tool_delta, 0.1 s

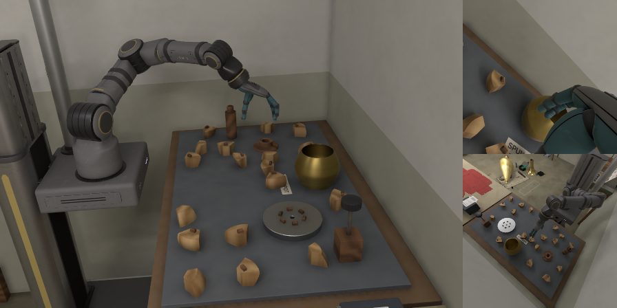R 54 500 1200, 1 100 0, 100 -1 -8, 77, tips 13 -6 104, 18 83 105, 3 84 105. Base. Camera 694, -2 46 89, 100 5 0

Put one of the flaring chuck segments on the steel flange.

R509482525495500489480t500512500i500488500m500488500 B500500500
